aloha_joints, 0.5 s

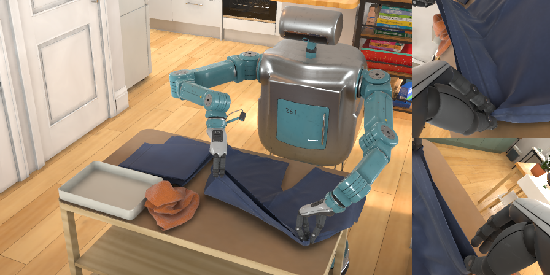R joints 100 38 -80 95 67 -69 38, 618 -136 935, -2 0 -100, 93 37 -2, 16, tips 16 32 124, 21 62 126, 4 63 125. L joints 87 17 -55 31 93 -76 -90, 693 185 830, 21 0 -98, 0 100 0, 0, tips 16 -37 126, 23 -51 126, 5 -50 127. Torso joints 204. Base. Camera 1942 439 1829, -80 -38 -47, -43 91 0
[1.513, 0.299, -0.964, 0.536, 1.620, -1.327, -1.566, 0.00, 0.016, -0.037, 0.126, 0.023, -0.051, 0.126, 0.005, -0.050, 0.127, 1.737, 0.661, -1.388, 1.661, 1.167, -1.207, 0.660, 0.16, 0.016, 0.032, 0.124, 0.021, 0.062, 0.126, 0.004, 0.063, 0.125, 0.204, 0.000, 0.000, 0.000]

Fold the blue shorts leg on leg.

[1.513, 0.300, -0.965, 0.536, 1.618, -1.326, -1.565, 0.00, 0.016, -0.057, 0.119, 0.020, -0.039, 0.121, 0.005, -0.042, 0.123, 1.715, 0.541, -1.418, 1.419, 1.108, -1.254, 0.765, 0.00, 0.015, 0.039, 0.124, 0.021, 0.050, 0.125, 0.004, 0.053, 0.125, 0.204, 0.000, 0.000, 0.000]
